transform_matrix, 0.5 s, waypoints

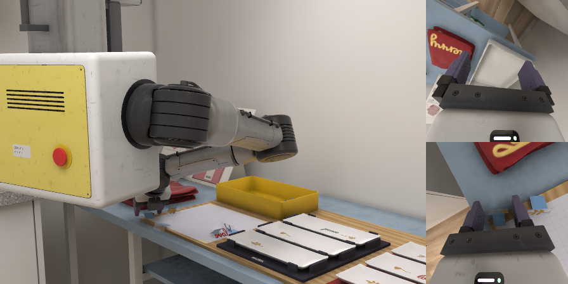R 406 152 32, 40 54 -74, 79 -61 -1, 54. L 407 449 236, 0 0 -100, 0 100 0, 94. Base. Camera -752 -802 475, 83 53 -17, 53 -85 -1
right matrix: 0.460 0.793 0.399 0.406 0.584 -0.609 0.536 0.152 0.668 -0.013 -0.744 0.032; gripper: 0.054
left matrix: -1.000 -0.001 0.000 0.407 -0.001 1.000 0.000 0.449 0.000 0.000 -1.000 0.236; gripper: 0.094
base: 0.000 0.000 0.000

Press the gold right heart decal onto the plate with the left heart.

right matrix: 0.460 0.793 0.399 0.406 0.584 -0.609 0.536 0.152 0.669 -0.014 -0.743 0.036; gripper: 0.037
